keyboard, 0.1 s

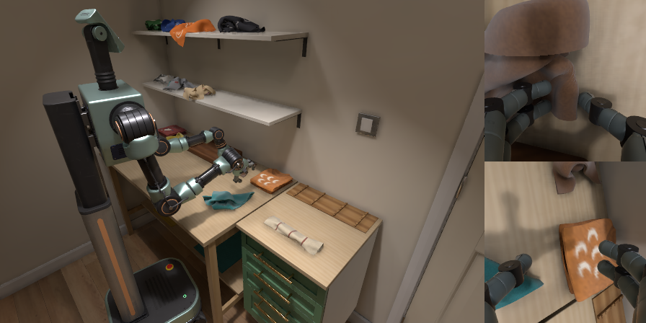R 0 695 1152, 24 72 65, 66 -61 44, 70, tips 0 -45 146, 12 43 147, -12 43 147. L -88 794 1395, 31 95 3, -69 25 -68, 27, tips 0 22 145, 12 -22 146, -12 -22 146. Base. Camera 816, -1 48 88, 100 3 0

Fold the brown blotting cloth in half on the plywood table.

L> x6 index 0 1 0
